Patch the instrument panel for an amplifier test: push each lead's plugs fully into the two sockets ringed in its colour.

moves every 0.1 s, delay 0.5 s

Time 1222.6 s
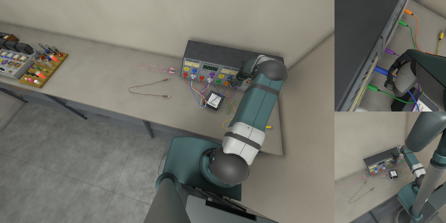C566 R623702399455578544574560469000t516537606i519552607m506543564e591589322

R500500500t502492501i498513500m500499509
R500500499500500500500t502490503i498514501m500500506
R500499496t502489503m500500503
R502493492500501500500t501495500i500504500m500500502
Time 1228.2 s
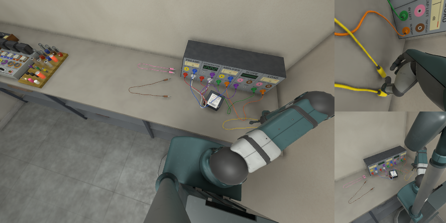C566 R684723328550584479538500592012t517528606i517566608m506544574e622594293

R500501500
R500500500500500500500
hold
Rt501505500i501495500
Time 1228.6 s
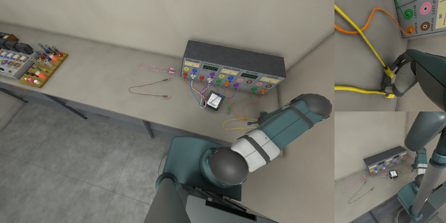C566 R684728328549585479538500592012t517528606i517566608m506544574e623599294

R500501500
Rt500504500i500495500
Rt500502500i500495500
Ri501495500
Rt500497500i500499500
Rt500504497i501495497m500500498
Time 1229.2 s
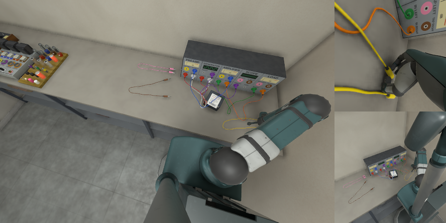C566 R684728328549585479538500592009t518530606i518564608m506544574e623599294

Rt501511494i502489493m500500497
Rt502515492i503486491m500500497
Rm500500497
Rt501513494i503485492m500500497
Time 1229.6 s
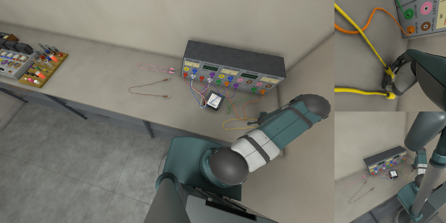C566 R684728328549584480538500592005t518533607i518560608m506544574e623599294

Rt500510496i502487494m500500497
Rt501512495i503486493m500500497
R501500500t501515492i503484490m500500497
R501495500m500500497
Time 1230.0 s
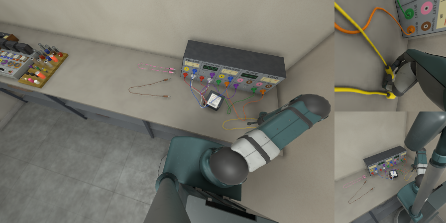C566 R684728328549585479538500592003t518534605i518559607m507544572e623599294

R501488500t501516492i504483490m500500497
R501481501t501514493i502484491m500500497
R498478503499498500500t501509496i501488494m500500497
R489476508496494499500t501506497i502491495m500501498
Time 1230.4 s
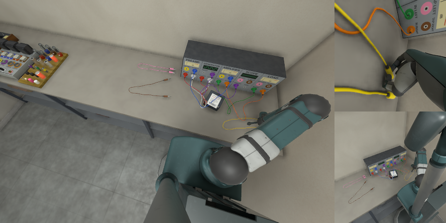C566 R684728328549585479538500592003t518534606i518559608m507544568e623599294

R480476512494490499500
R471478516492487500500t500507497
R465480518490485500500
R463482519490483499500
